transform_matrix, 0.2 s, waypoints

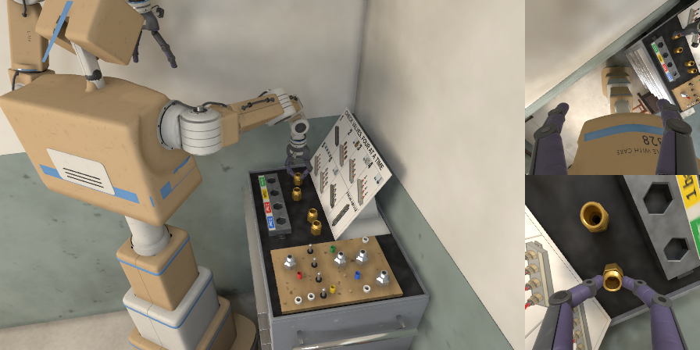R 490 -350 44, 0 0 -100, 0 100 0, 22, tips 0 -20 145, 0 19 146. L 296 60 535, 0 0 -100, 0 -100 0, 126, tips 0 75 146, 0 -74 147. Base. Camera -552 -729 941, 69 36 -63, 42 -91 -6
right matrix: -1.000 0.000 -0.002 0.490 0.000 1.000 0.001 -0.350 0.002 0.001 -1.000 0.044; gripper: 0.022; thumb: 0.000 -0.020 0.145; index: 0.000 0.019 0.146
left matrix: 1.000 0.000 -0.002 0.296 0.000 -1.000 0.001 0.060 -0.002 -0.001 -1.000 0.535; gripper: 0.126; thumb: 0.000 0.075 0.146; index: 0.000 -0.074 0.147
base: 0.000 0.000 0.000

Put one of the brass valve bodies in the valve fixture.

right matrix: -1.000 0.000 0.000 0.490 0.000 1.000 0.000 -0.350 0.000 0.000 -1.000 0.053; gripper: 0.008; thumb: 0.000 -0.006 0.141; index: 0.000 -0.002 0.138
left matrix: 1.000 0.000 -0.001 0.296 0.000 -1.000 0.000 0.060 -0.001 0.000 -1.000 0.535
